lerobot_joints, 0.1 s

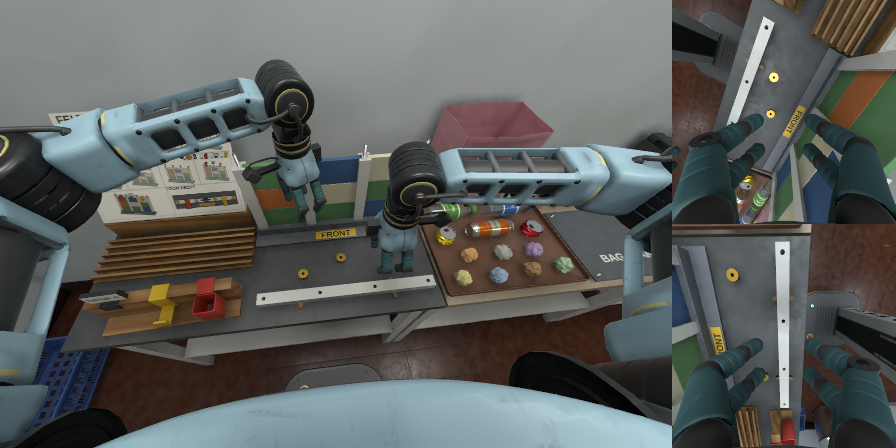R joints 90 51 -93 131 -93 87 80, 347 -138 218, 0 0 -100, -100 0 0, 42, tips 18 -29 131, 19 29 131, -19 29 131, -19 -29 131. L joints 93 21 -87 92 -87 94 97, 462 28 276, 0 1 -100, 90 43 0, 42, tips 19 29 131, 19 -29 131, -19 -29 131, -19 30 132. Torso joints 750. Base. Head -6 55. Camera 126 -9 659, 57 -6 -82, -11 -99 0
{"right_j1.pos": 89.7, "right_j2.pos": 51.0, "right_j3.pos": -93.5, "right_j4.pos": 131.3, "right_j5.pos": -92.7, "right_j6.pos": 87.5, "right_j7.pos": 80.2, "right_grip.pos": 38, "right_thumb_x.pos": 18.5, "right_thumb_y.pos": -29.2, "right_thumb_z.pos": 131.0, "right_index_x.pos": 18.6, "right_index_y.pos": 29.4, "right_index_z.pos": 130.8, "right_middle_x.pos": -18.6, "right_middle_y.pos": 29.4, "right_middle_z.pos": 131.2, "right_ring_x.pos": -18.6, "right_ring_y.pos": -29.0, "right_ring_z.pos": 131.0, "left_j1.pos": 93.3, "left_j2.pos": 20.5, "left_j3.pos": -87.0, "left_j4.pos": 92.0, "left_j5.pos": -87.0, "left_j6.pos": 94.3, "left_j7.pos": 97.4, "left_grip.pos": 38, "left_thumb_x.pos": 18.5, "left_thumb_y.pos": 29.2, "left_thumb_z.pos": 131.4, "left_index_x.pos": 18.6, "left_index_y.pos": -28.9, "left_index_z.pos": 131.0, "left_middle_x.pos": -18.6, "left_middle_y.pos": -29.3, "left_middle_z.pos": 131.0, "left_ring_x.pos": -18.6, "left_ring_y.pos": 29.6, "left_ring_z.pos": 131.5, "t1.pos": 749.9, "forward.pos": 0.0, "left.pos": 0.0, "turn_left.pos": 0.0, "pan.pos": -6.1, "tilt.pos": 54.6}

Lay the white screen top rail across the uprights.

{"right_j1.pos": 85.7, "right_j2.pos": 55.6, "right_j3.pos": -97.2, "right_j4.pos": 131.9, "right_j5.pos": -99.3, "right_j6.pos": 83.8, "right_j7.pos": 76.7, "right_grip.pos": 38, "right_thumb_x.pos": 18.5, "right_thumb_y.pos": -29.3, "right_thumb_z.pos": 131.0, "right_index_x.pos": 18.6, "right_index_y.pos": 29.4, "right_index_z.pos": 130.5, "right_middle_x.pos": -18.6, "right_middle_y.pos": 29.2, "right_middle_z.pos": 130.9, "right_ring_x.pos": -18.6, "right_ring_y.pos": -30.0, "right_ring_z.pos": 130.7, "left_j1.pos": 88.5, "left_j2.pos": 26.6, "left_j3.pos": -90.6, "left_j4.pos": 102.9, "left_j5.pos": -91.8, "left_j6.pos": 89.3, "left_j7.pos": 95.2, "left_grip.pos": 38, "left_thumb_x.pos": 18.5, "left_thumb_y.pos": 29.4, "left_thumb_z.pos": 131.3, "left_index_x.pos": 18.6, "left_index_y.pos": -29.4, "left_index_z.pos": 130.9, "left_middle_x.pos": -18.6, "left_middle_y.pos": -29.7, "left_middle_z.pos": 130.9, "left_ring_x.pos": -18.6, "left_ring_y.pos": 30.0, "left_ring_z.pos": 131.4, "t1.pos": 749.8, "forward.pos": 0.0, "left.pos": 0.0, "turn_left.pos": 0.0, "pan.pos": -6.1, "tilt.pos": 54.6}
